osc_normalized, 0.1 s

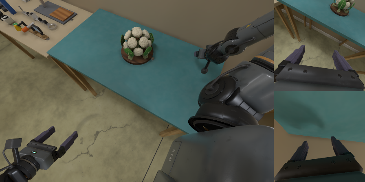R 85 -678 78, 12 -69 -71, 93 33 -17, 78. L 464 69 126, 20 -72 -66, -94 -33 7, 94. Base. Camera 190 -52 608, 21 -36 -91, -87 -50 0

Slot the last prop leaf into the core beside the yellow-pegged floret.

[-0.007, 0.002, 0.003, -0.005, 0.013, -0.012, -0.64, 0.000, 0.000, 0.000, 0.000, 0.000, 0.000, -1.00, 0.000, 0.000, 0.000]
